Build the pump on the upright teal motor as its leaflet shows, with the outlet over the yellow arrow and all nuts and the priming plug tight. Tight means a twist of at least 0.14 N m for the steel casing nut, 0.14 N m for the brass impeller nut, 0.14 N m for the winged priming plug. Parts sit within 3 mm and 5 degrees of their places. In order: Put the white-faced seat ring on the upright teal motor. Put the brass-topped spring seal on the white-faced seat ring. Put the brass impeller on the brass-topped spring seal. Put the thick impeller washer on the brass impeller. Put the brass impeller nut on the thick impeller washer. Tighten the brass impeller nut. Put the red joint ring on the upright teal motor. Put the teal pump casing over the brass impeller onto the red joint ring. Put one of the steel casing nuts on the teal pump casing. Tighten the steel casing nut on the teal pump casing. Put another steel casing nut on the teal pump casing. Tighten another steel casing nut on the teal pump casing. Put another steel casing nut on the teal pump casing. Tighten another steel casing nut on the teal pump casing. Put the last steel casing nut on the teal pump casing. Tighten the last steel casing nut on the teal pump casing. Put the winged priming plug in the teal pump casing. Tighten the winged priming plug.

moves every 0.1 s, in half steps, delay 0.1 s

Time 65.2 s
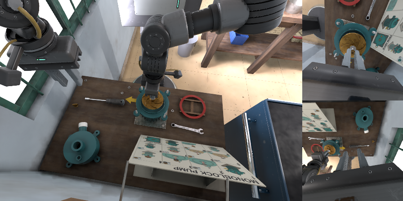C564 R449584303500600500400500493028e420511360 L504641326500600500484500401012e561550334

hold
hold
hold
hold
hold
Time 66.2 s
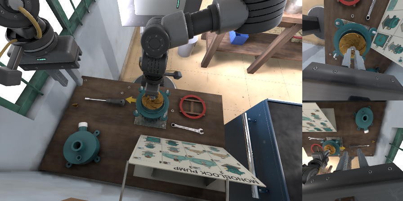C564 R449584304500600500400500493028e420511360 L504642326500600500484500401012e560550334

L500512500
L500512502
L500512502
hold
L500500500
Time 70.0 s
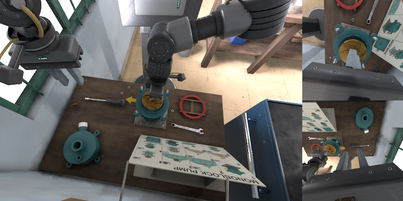C564 R449584304500600500400500493028e420511360 L508646325500600501484501401000e563553333

L485500487
L497498488
L511498485
L522498503
L522500531e522492499
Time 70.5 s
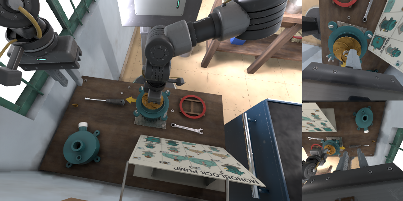C564 R449584304500600500400500493028e420511360 L507645320500600500484500401000e562553333

L511500555
L501500558
L486500533
L478500503
L485500485
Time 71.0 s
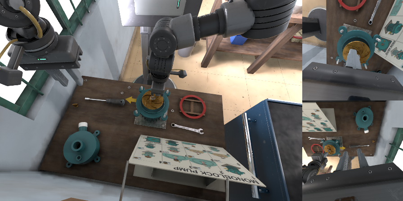C564 R449584304500600500400500493028e420511360 L509645330500600500484500401000e565552333

L499500486
L501500480
L500500470498498500500
L494500464
L488500465
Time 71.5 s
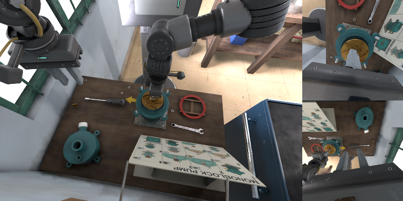C564 R449584304500600500400500493028e420511360 L508645327501600501484501401000e563552333

L485500477
L485500487
L497500488
L511500485
L522500503
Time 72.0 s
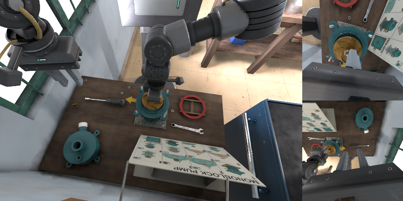C564 R449584303500600500400500493028e420511360 L506646321500600500484500401000e561553333

L520500531
L511500555
L501498556e502492502
L486498533
L478498503
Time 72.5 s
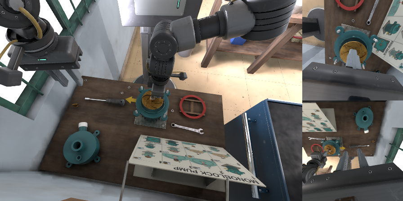C564 R449584303500600500400500493028e420511360 L509646328500600500485500401000e565552333

L485500487
L499502486
L503502480
L502502470
L496502462
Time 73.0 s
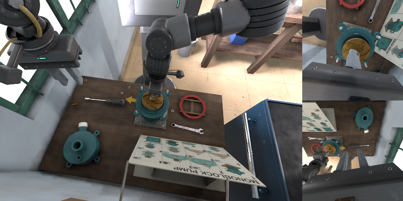C564 R449584304500600500400500493028e420511360 L507645329500600501484501401000e563552333

L488500463
L483500477
L485500485
L497500486
L509500480
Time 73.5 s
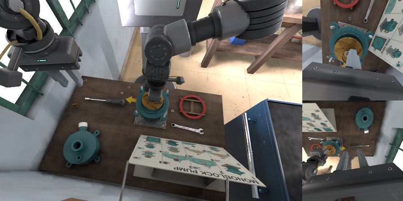C564 R449585303500600500400500493028e420511360 L506646322501600500485500401000e561552333

L515498483
hold
hold
L500500500
hold
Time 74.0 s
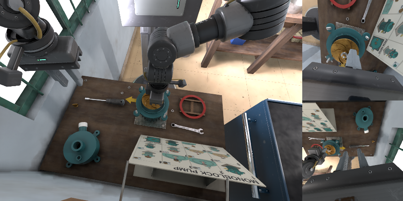C564 R449584303500600500400500493028e420511360 L508646319500600500484500401000e563553333

L503500512
L510500531
L513500551
L507500560
L494500548
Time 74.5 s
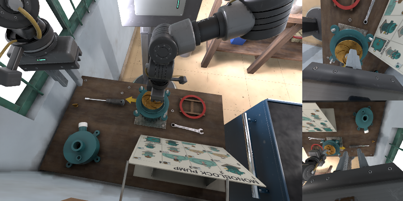C564 R449585303500600500400500493028e420511360 L509646324500600500485500401000e565552333

L479500515
L480500491
L493500486
L503500484e500492502
L501500476
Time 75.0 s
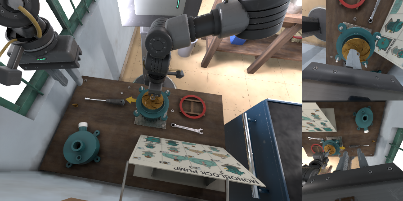C564 R449584304500600500400500493028e420511360 L507645329500600500484500401000e563553333

L498500466
L490500463
L486500469
L483500483
L491498487
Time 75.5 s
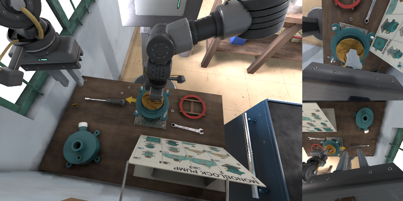C564 R449584303500600500400500493028e420511360 L507646323501600500485500401000e562552333

L505498484
L516498493
L523500517
L516500545
L507500558
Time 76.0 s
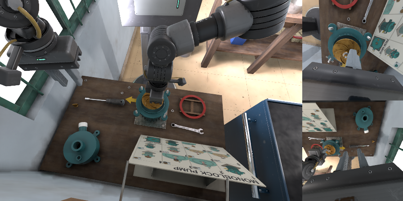C564 R449584303500600500400500493028e420511360 L508646321500600500484500401000e564552333

L492500548
L479500517
L480500493
L493500486
L503500484
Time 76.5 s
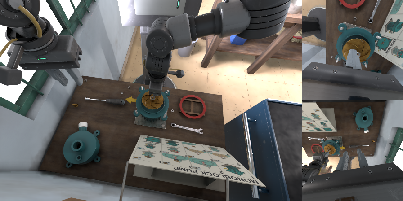C564 R449584304500600500400500493028e420511360 L507645329500600500484500401000e563552333

L501500474
L500500466
L492500460
L486500469
L481500481
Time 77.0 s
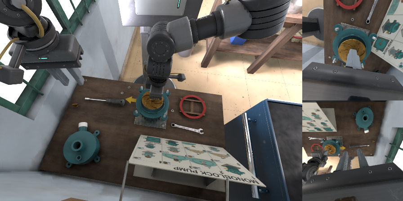C564 R450584304500600500400500493028e420511360 L508646324501600501485501401000e563553333

L491500489
L505500484
L518500493
L525500517e528494497
L516500539e520492499
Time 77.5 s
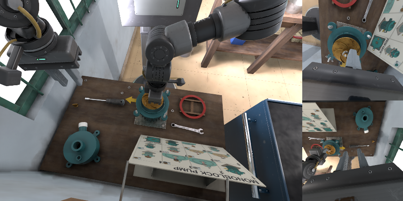C564 R449584304500600500400500493028e420511360 L507646320500600500485500401000e563553333

L506498538e510492501
L495498528
L485500513
L484500499
L489500487
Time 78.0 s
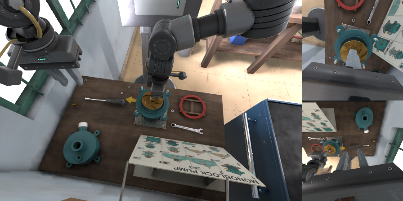C564 R449584304500600500400500493028e420511360 L508645327500600499485499401000e564552333

L491500478
L489500473
L487500475
L483500481
L483500489
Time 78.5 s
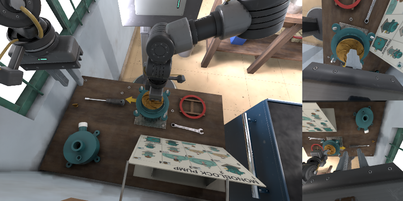C564 R449584304500600500400500493028e420511360 L507646323501600500485500401000e562552333

hold
hold
hold
hold
L506500492
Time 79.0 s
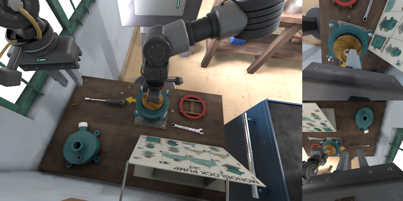C564 R449584303500600500400500493028e420511360 L505646321501600499485499401000e560553333

L515500487
L522498501
L523498525
L514500541
L504500538
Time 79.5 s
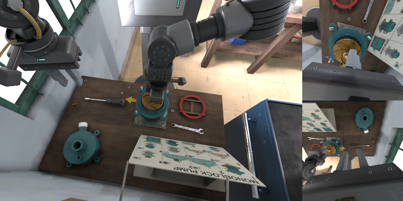C564 R449585303500600500400500493028e420511360 L508645322500600500484500401000e564552333

L491500526
L484500509
L486500493
L491500484
L489500473
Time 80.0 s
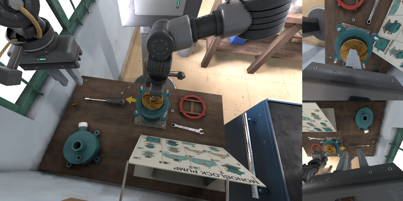C564 R449584304500600500400500493028e420511360 L508645327501600500485500401000e564553333

L487500471
L483500473
L481500483
L483500489
hold
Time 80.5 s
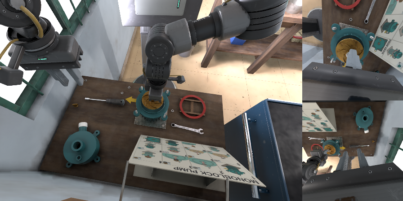C564 R449584304500600500400500493028e420511360 L507645323502600501484501401000e562553333

hold
hold
L497500490498498504519e510492501
L511500491
L516500501
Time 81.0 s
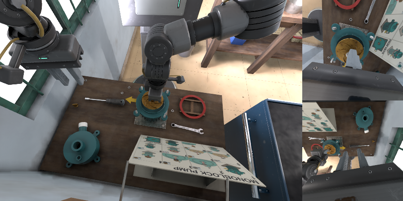C564 R449584304500600500400500493028e420511360 L507645323502600501484501401000e561553333

L515500517498498502500
L503500520500486502500
L491500514500472502500
R502500500 L482500507500462500500
L478500505500460500500
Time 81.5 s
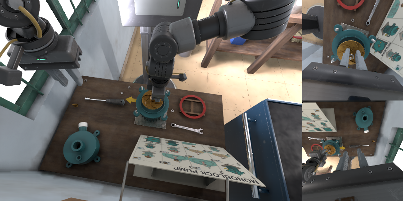C564 R449584304500600500400500493028e420511360 L509646325500600500493500400019e565553333

R498502498 L476500505500460500500
L480500503500460500500
R500498502 L488500501500462500500e486496503
L496500500500464500500e488484505
L500500498500476500500
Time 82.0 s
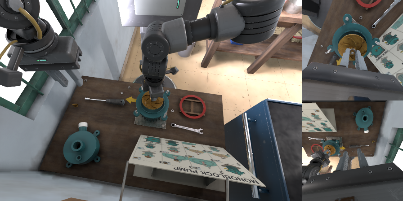C564 R449585303500600500400500493028e420511360 L504646326500600500526500403019e561555333

hold
L498500500500498500500
hold
hold
L502500500500500500481
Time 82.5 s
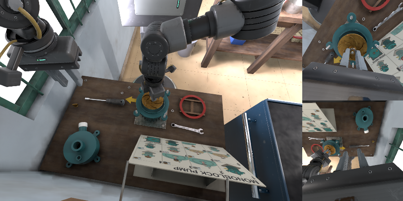C564 R449585303500600500400500493028e420511360 L504646325500600500536500407019e560553333

hold
L500500500
hold
R502500500 L500500500500508500500
L500500500500522500500
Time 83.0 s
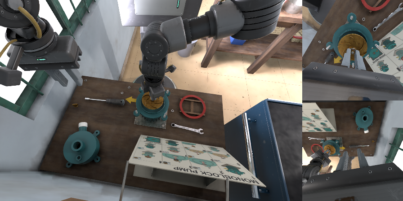C564 R449584303500600500400500493028e420511360 L504646326500600500536500407013e560553333

L500500500500534500500
L500500500500540500500
L500500500500534500500
L502500500500526500500
L502500500500518500500
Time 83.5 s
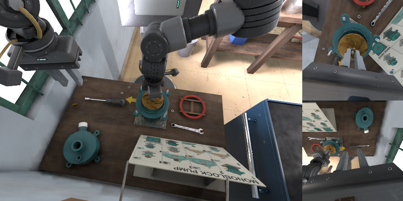C564 R449584304500600500400500493028e420511360 L504646326500600500511500401013e559552334

L502500500500514500500
L500500500500512500500
L500500500500512500500
L500500500500518500500e496490504
L500500500500528500500
